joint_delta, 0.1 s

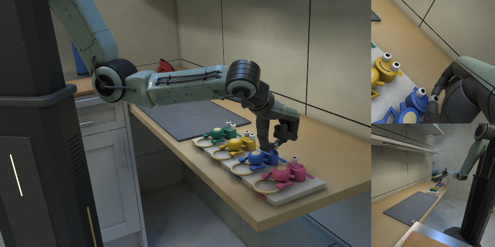R joints 97 18 80 35 -78 -62, 134 -568 61, 3 -4 -100, 80 -59 5, 3, tips 22 40 128, 24 70 130, 8 54 76, -14 51 67. Torso joints 771. Base. Camera -778 -619 493, 89 29 -36, 28 -96 -8

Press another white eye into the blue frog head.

R498499496500505499497t501507496i502492496m500499501r500500500 B500500500
